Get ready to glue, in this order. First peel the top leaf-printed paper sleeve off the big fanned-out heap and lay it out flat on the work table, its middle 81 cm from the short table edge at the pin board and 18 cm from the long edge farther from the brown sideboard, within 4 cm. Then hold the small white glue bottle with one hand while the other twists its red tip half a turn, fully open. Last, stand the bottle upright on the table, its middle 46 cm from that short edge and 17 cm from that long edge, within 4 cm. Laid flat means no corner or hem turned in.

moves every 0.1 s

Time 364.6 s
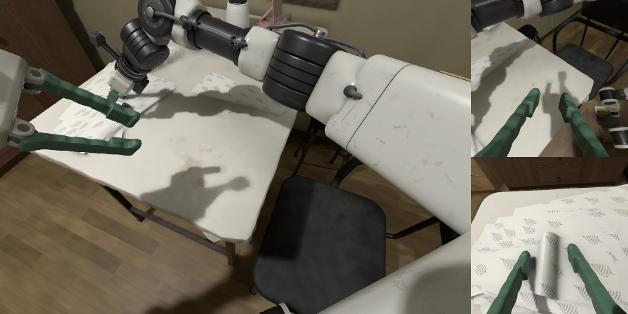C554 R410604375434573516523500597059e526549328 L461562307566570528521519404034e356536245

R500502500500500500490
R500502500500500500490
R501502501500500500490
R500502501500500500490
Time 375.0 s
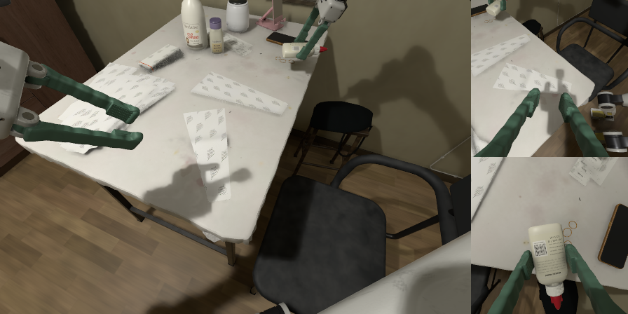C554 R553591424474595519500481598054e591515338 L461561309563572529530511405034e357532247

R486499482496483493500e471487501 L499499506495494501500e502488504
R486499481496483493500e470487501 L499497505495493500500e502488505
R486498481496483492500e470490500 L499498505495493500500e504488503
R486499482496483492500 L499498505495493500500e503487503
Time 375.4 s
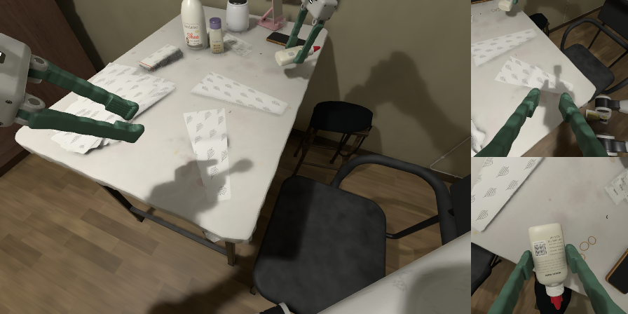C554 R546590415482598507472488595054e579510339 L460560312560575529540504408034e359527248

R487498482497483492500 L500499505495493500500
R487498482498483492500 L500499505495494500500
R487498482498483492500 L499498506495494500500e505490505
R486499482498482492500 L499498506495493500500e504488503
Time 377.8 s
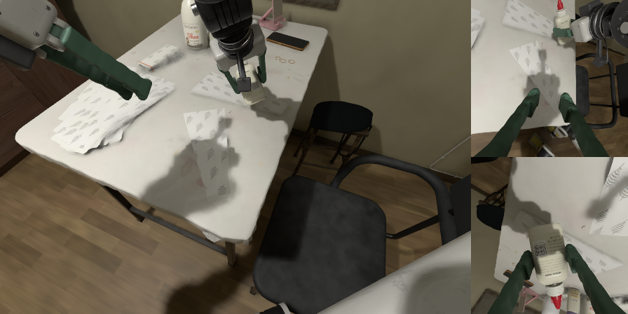C554 R508586372521586547408534478054e553482324 L460556326553580526580462454034e368513256

R485498484507483498500 L500498505496493497500
R485497484508483498500 L499498505496493497500e500496499
R484497484508483498500e496496496 L500498506496494497500e501492498
R483498484507483499500e499500499 L499498506496494497500e501494499
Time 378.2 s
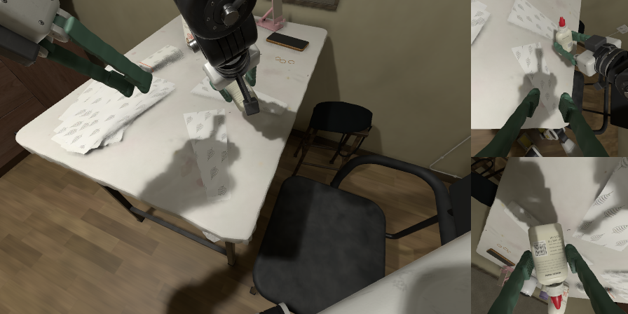C554 R501585365509579561418540459054e551479322 L460556329555580526582455465034e368511257

R485499485507483500500 L500499506496493497500e500498501
R484497485508482500500 L500497506496493497500
R484498483508482501500 L500498505497493496500
R483498483508483501500e499504503 L500498505497493496500
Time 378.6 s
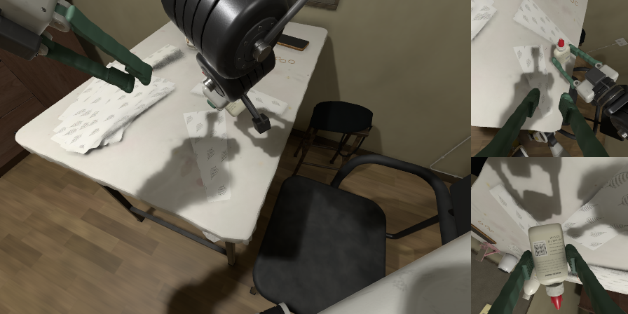C554 R494584358490571570431546444054e550478321 L459555331556578528583449476034e368511257

R483498484507483502500e501511507 L500499506496494496500
R484498485507483502500e501509506 L501500507496494497500
R484498484508483502500 L503503507497494497500
R483497483508483503500 L506506506498494497500
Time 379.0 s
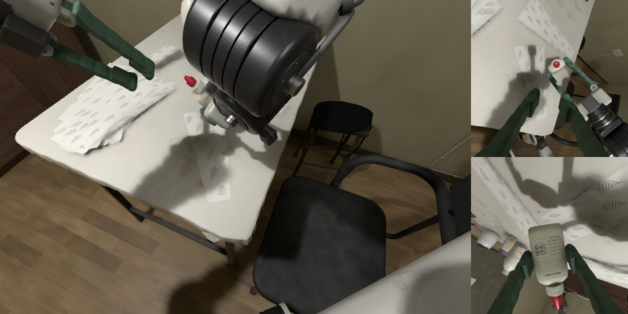C554 R487583351470562573445551434054e549481323 L460555334557577529582444487034e369513258

R484498484507483503500 L507509506
R486499486506485502500 L508510505499499499500
R492499491504491501500 L505507503
hold
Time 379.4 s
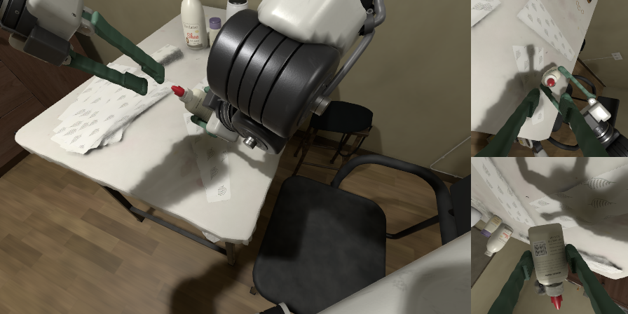C554 R482582346456555571456555429054e550484324 L463559335558577529581443489034e370516260

hold
hold
hold
hold
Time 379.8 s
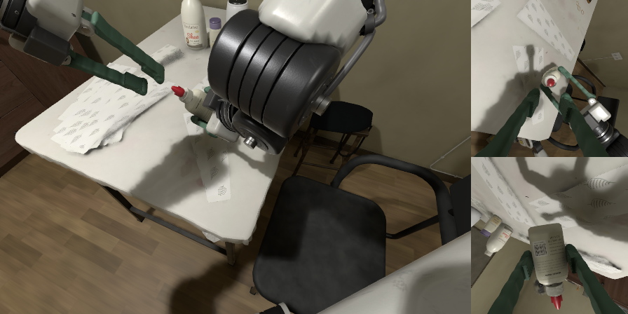C554 R482582346456556570456555429054e550484325 L463559335558576529581443489034e370516260

R497499496502496501500 L503504502
R494499493503493501500 L505507503
R496500496502495501500 L505505502
R498499499
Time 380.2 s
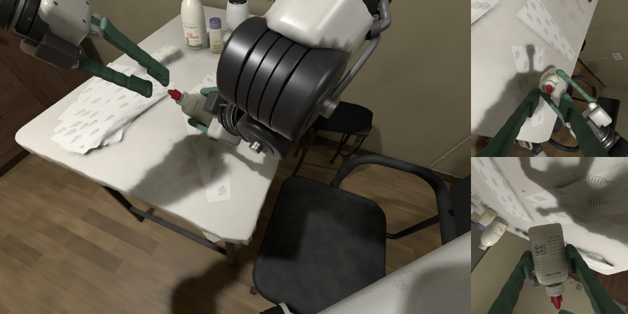C554 R480582344451553569460557428054e551485326 L464561336558576529581443489034e371517261

hold
hold
L505508503
L510515506500500501500
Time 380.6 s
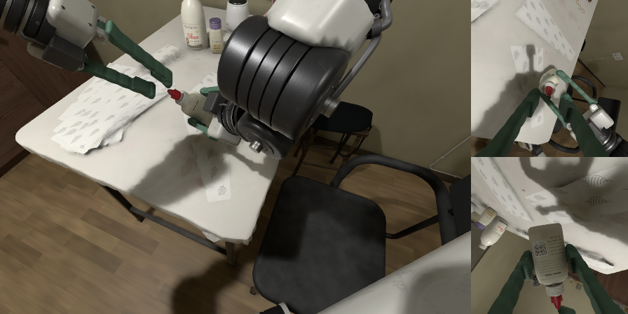C554 R480582344451553569460557428054e552485326 L466563337558577529581443489034e372518262

L512518506
L511516505
L507510503
hold
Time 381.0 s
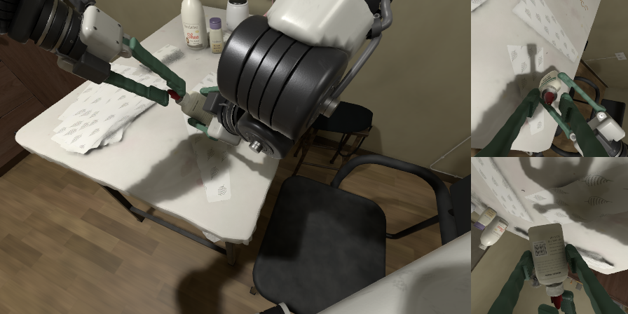C554 R480582344451553569460557428054e552485326 L470568339557577529582443489034e375521265

hold
L500500500500499500466
hold
hold
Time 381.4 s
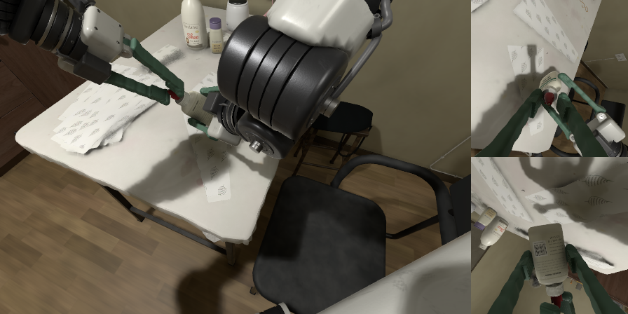C554 R480582344451553569460557428054e552485326 L470568339557577529582443490019e375521265

hold
hold
R500500500501500500500
L500499500499499500500
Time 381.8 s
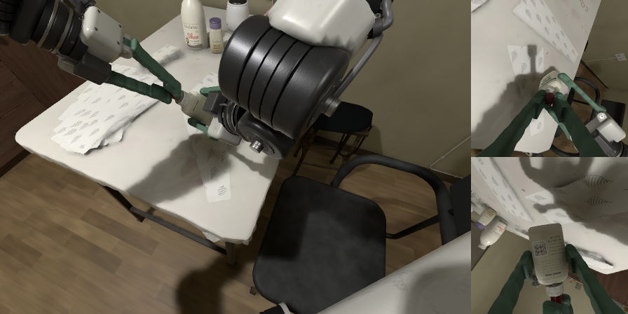C554 R480582344450553569461557428054e552485326 L470568339557577529582444490011e375521265

R500500500 L500499500493491497500
L500499500487482493500
L500500500480472489500
L500500500474465487500
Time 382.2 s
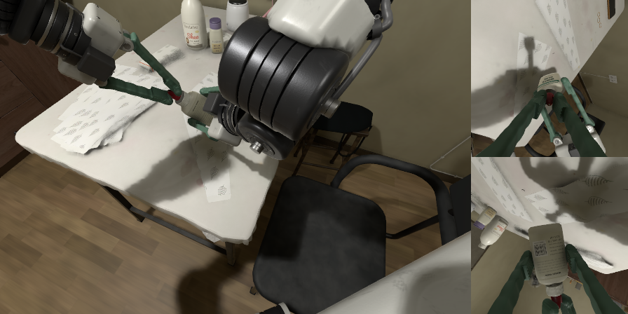C554 R480582344450553569461557428054e552485326 L470568339557577529572437529011e375523266

L500499500472463486500
L500499501472462485500
L500499500472462485500
L500500500472462486500
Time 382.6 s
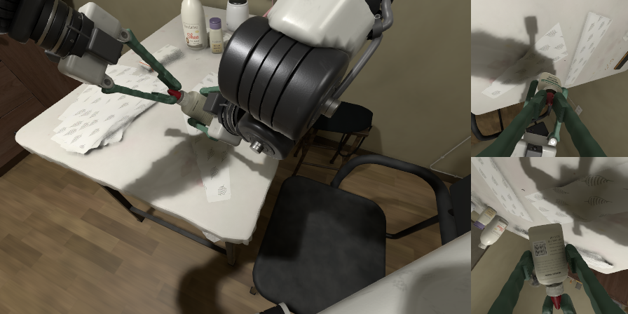C554 R480582344450553569460557428054e552485326 L470568339557577528525451583011e377528267

L500500500472462486500
L500500500472462486500
L500499500472462486500
L500499501472461486500
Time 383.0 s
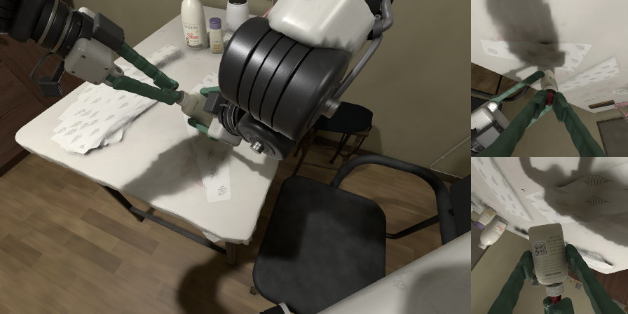C554 R480582344450553569460557428054e552485326 L470568339557577528466491594011e378532269

L500500501472461486500
L500500500472462485500
L500500500472462485500e501506501
L500499500473464486500e500501500
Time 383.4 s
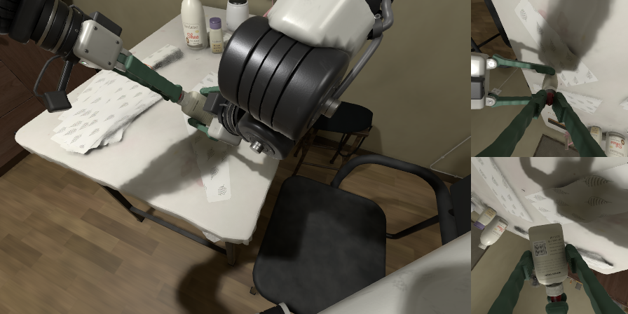C554 R480582344450553569460557428054e552485326 L470568339557577528425536555011e380536270

L500499500475466487500
L500499500476467488500e499500499
L500500500479471489500e494491496
L500499500484478491500e492486494
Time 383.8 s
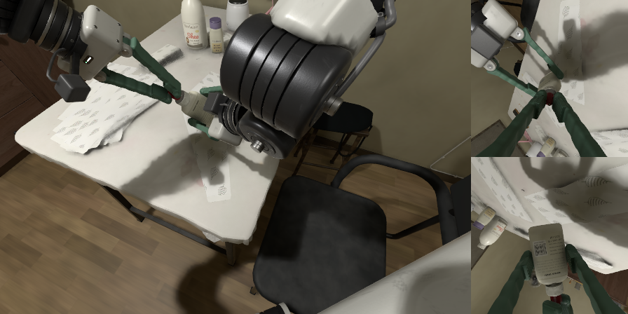C554 R480582344450553569461557428054e552485326 L470568339557577528419559503011e379534269

L500499500491487495500
hold
hold
hold
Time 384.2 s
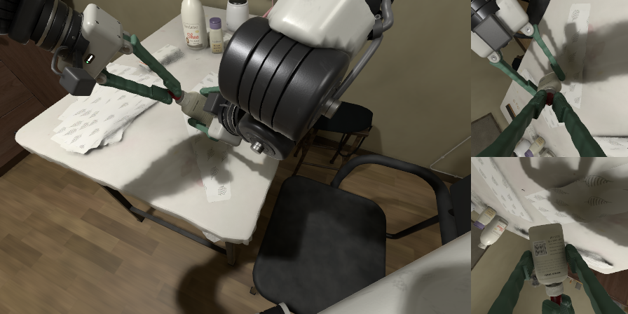C554 R480582344450553569461557428054e552485326 L470568339557577529421561494011e378533269

L500500500500500500529
hold
hold
L499500500
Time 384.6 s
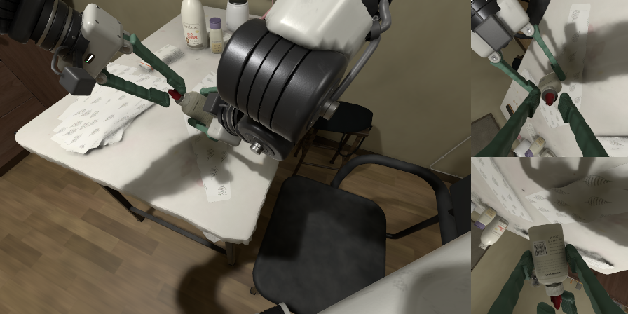C554 R480582344450553569460557428054e551485326 L470568339557577529421561494031e378532269

hold
L500500500
L497496499e496495496
L490486495e489480490
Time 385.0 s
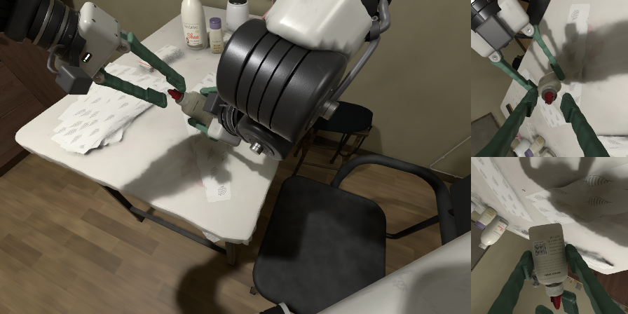C554 R480582344450552569460557428054e551485326 L469567339557577529421561494040e377532268

L485479492e484471484
L485479490e486474485
L488483493e491484489
L493492497
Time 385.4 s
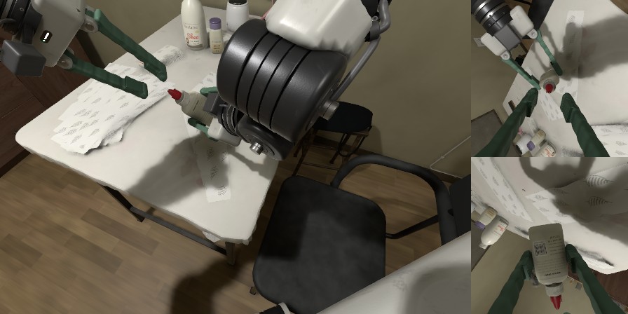C554 R480582344450552569460557428054e551486326 L463559335557577529421561494040e372522263

hold
L500500500
hold
hold
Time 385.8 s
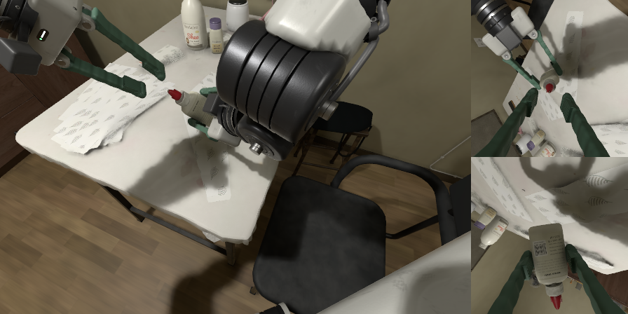C554 R480582344450552569460557428054e551486326 L463559335557577529421561494040e371521262

R508500512498503503500e528516515 L491496491e490492488
R516501525497505506500e556529525 L483493482e482488479
R521502532496505509500e571533524 L482492480e481493476
R521502534496506510500 L483492481
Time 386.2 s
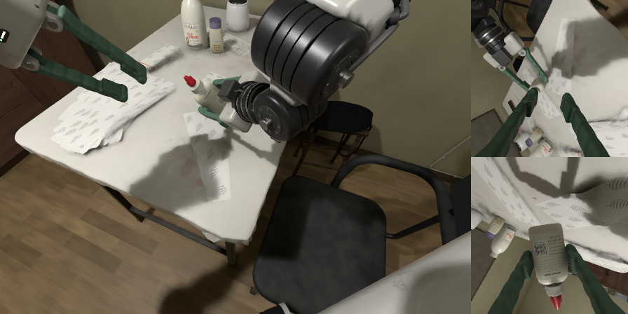C554 R487583355451551570450549429054e570494333 L456555328557577529421561494040e365518255

R522501535496506510500 L483492482
R522501536496506510500 L483493482
R523501538496506511500e570535495 L486494485
R524501542497507512500e562534489 L492496492
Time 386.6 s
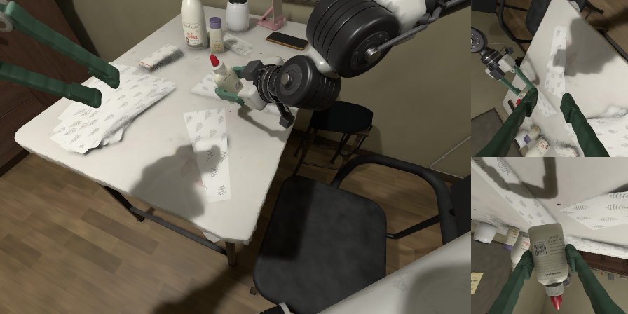C554 R497583372451548573436536432054e600509334 L449552321557577529421561494040e360517248

R524501544497507512500e554532488
R525500546498507512500e544529486
R524501546498507513500e533523487
R523500546498507513500e524519489
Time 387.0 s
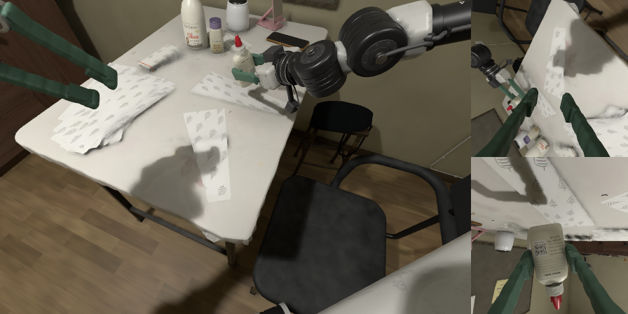C554 R508584392451543576423521439054e619521329 L449552321557577529421561494040e359517247

R522499546499507513500e517515492 L500500500
R522499546499507512500
R520500545499507512500
R518505540499507511500
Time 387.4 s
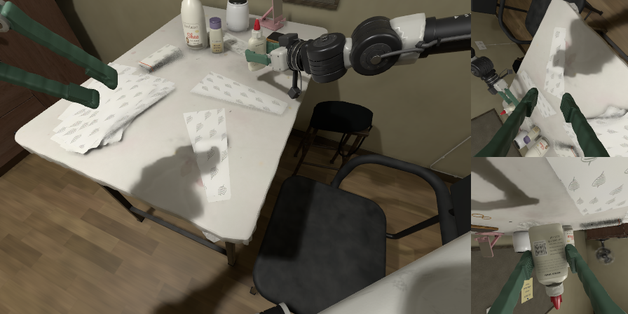C554 R518584412453535581415505448054e624527326 L449552321557577529421561494040e359517247

R514510532500505508500
R507517519500503505500
R502521507e492509505
R499519500
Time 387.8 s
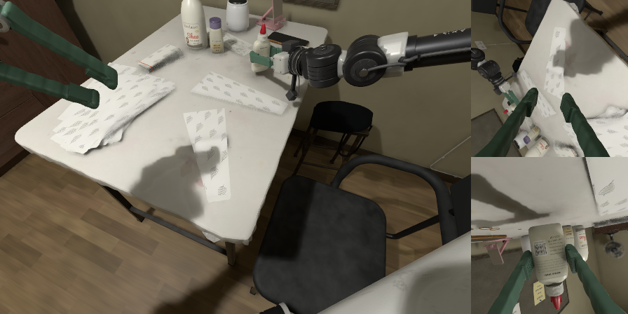C554 R521592419454533583413500451054e623532327 L449552321557577529421561494040e359517247

R500514499
R500510499
R499507500
hold
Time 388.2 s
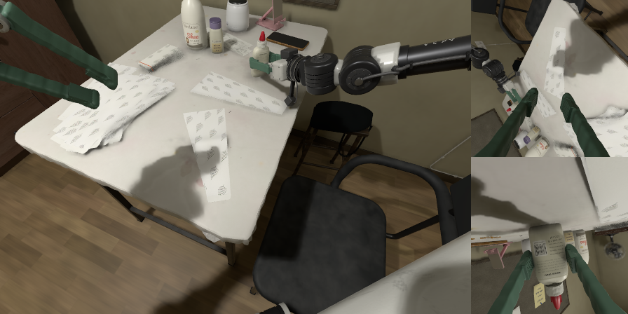C554 R521596419454533583413500451054e622535328 L449553321557577529421561494040e359517247

hold
R500501500500500500540
R500501500500500500540
R500501500500500500540
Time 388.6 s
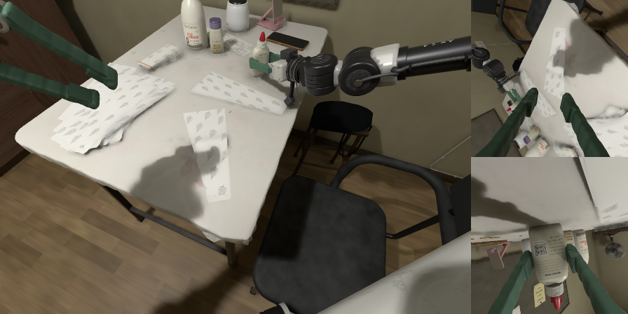C554 R521596419454532583413500451059e622535328 L449553321557577529421561494040e359517247

R500501500500500500540
R500500500500500500535
hold
hold
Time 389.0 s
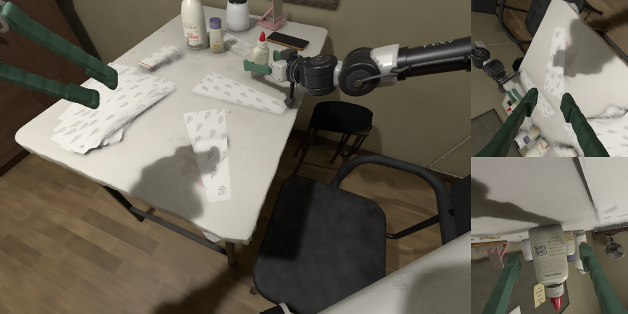C554 R521596419454532583413500451100e622535328 L449553321557577529421561494040e359517247

hold
R500499500
R504495495
R508488487
R513481480
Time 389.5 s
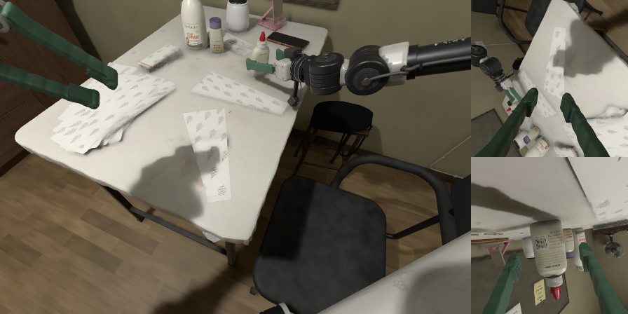C554 R523593415454532583413500451100e625534326 L449553321557577529421561494040e359517247

R516477476501501501500
R516477476
R514480478e521492483
R511482482e516492486
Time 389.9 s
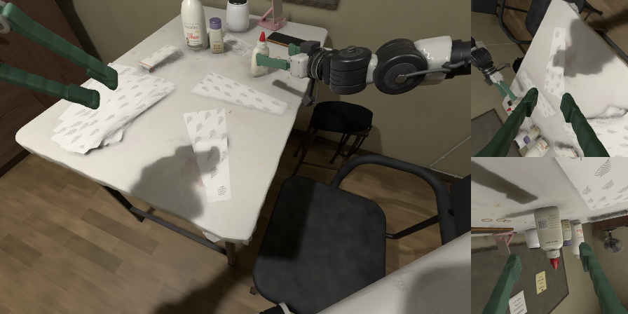C554 R530583405454531583412500452100e635531319 L449553321557577529421561494040e359517247

R509486485e515495487
R506492491500500500500e509498492
hold
hold
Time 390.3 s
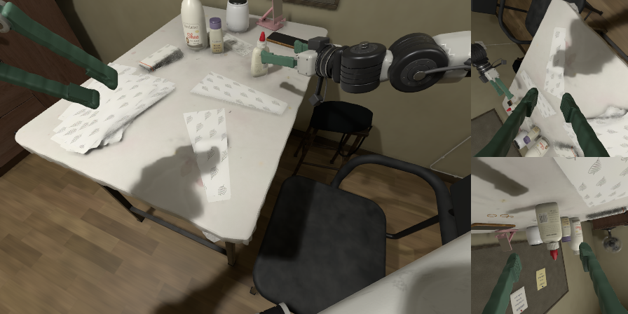C554 R532580402455531584412500452100e639530315 L449553321557577529421561494040e359517247

hold
R500500500
hold
hold
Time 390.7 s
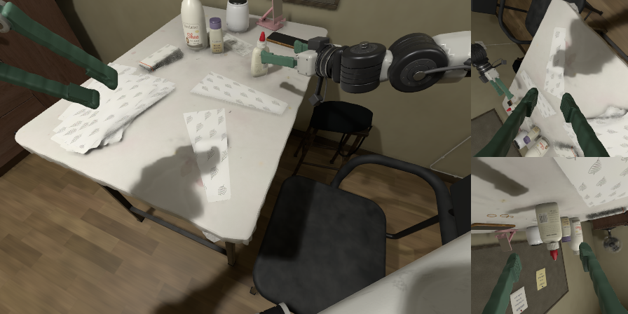C554 R532580402455531583412500452100e639530315 L449553321557577529421561494040e359517247

hold
hold
hold
hold
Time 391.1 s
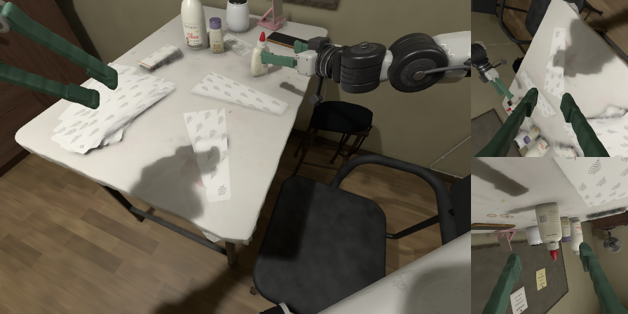C554 R532580402455531583412500452100e639530315 L449553321557577529421561494040e359517247

done
